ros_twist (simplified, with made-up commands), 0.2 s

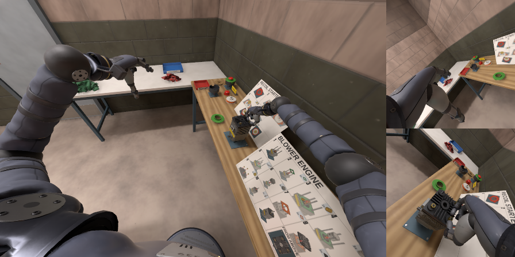R 745 -147 1031, 0 0 -100, 86 51 0, 6, tips 18 32 106, 18 63 107, 7 43 74, -10 40 66, -21 39 59. L 518 330 1326, 47 -4 -88, -88 8 -47, 96, tips 15 13 123, 24 -106 124, 6 -106 126, -10 -40 66, -22 -39 60. Base. Camera 127 22 1556, 66 19 -72, 27 -96 0

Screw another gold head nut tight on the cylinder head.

right_twist: {linear: {x: 0.000, y: 0.000, z: 0.000}, angular: {x: 0.02, y: 0.01, z: 0.65}}
right_gripper: {position: 0.006}
right_thumb: {thumb_x: 0.000, thumb_y: 0.000, thumb_z: 0.000}
right_index: {index_x: 0.000, index_y: 0.000, index_z: 0.000}
right_middle: {middle_x: 0.000, middle_y: 0.000, middle_z: 0.000}
right_ring: {ring_x: 0.000, ring_y: 0.000, ring_z: 0.000}
right_little: {little_x: 0.000, little_y: 0.000, little_z: 0.000}
left_twist: {linear: {x: 0.000, y: 0.000, z: 0.000}, angular: {x: 0.00, y: 0.00, z: 0.00}}
left_gripper: {position: 0.096}
left_thumb: {thumb_x: 0.000, thumb_y: 0.000, thumb_z: 0.000}
left_index: {index_x: 0.000, index_y: 0.000, index_z: 0.000}
left_middle: {middle_x: 0.000, middle_y: 0.000, middle_z: 0.000}
left_ring: {ring_x: 0.000, ring_y: 0.000, ring_z: 0.000}
left_little: {little_x: 0.000, little_y: 0.000, little_z: 0.000}
cmd_vel: {linear: {x: 0.000, y: 0.000}, angular: {z: 0.00}}
